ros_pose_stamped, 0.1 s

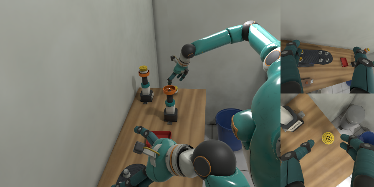R 520 -491 893, 38 -23 -89, -50 -87 1, 64, tips 0 -41 145, 12 40 146, -12 40 146. L 416 348 1189, 83 -27 -48, -3 -90 43, 126, tips 0 75 145, 12 -74 147, -12 -74 147. Base. Camera 198 722 1650, 34 -76 -55, -93 -34 -11
right_pose: {position: {x: 0.5203, y: -0.4912, z: 0.8929}, orientation: {x: 0.940, y: -0.251, z: 0.221, w: 0.064}}
right_gripper: {position: 0.0639}
right_thumb: {thumb_x: 0.0000, thumb_y: -0.0411, thumb_z: 0.1454}
right_index: {index_x: 0.0115, index_y: 0.0400, index_z: 0.1464}
right_middle: {middle_x: -0.0115, middle_y: 0.0399, middle_z: 0.1465}
left_pose: {position: {x: 0.4156, y: 0.3482, z: 1.1889}, orientation: {x: 0.857, y: 0.091, z: 0.465, w: 0.204}}
left_gripper: {position: 0.1261}
left_thumb: {thumb_x: 0.0000, thumb_y: 0.0751, thumb_z: 0.1454}
left_index: {index_x: 0.0115, index_y: -0.0741, index_z: 0.1465}
left_middle: {middle_x: -0.0115, middle_y: -0.0741, middle_z: 0.1465}
base: {forward: 0.0000, left: 0.0000, turn_left: 0.000}

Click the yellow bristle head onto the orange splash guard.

right_pose: {position: {x: 0.5189, y: -0.4929, z: 0.8801}, orientation: {x: 0.940, y: -0.251, z: 0.221, w: 0.064}}
right_gripper: {position: 0.0641}
right_thumb: {thumb_x: 0.0000, thumb_y: -0.0413, thumb_z: 0.1454}
right_index: {index_x: 0.0115, index_y: 0.0397, index_z: 0.1464}
right_middle: {middle_x: -0.0115, middle_y: 0.0396, middle_z: 0.1465}
left_pose: {position: {x: 0.4158, y: 0.3483, z: 1.1888}, orientation: {x: 0.857, y: 0.091, z: 0.465, w: 0.204}}
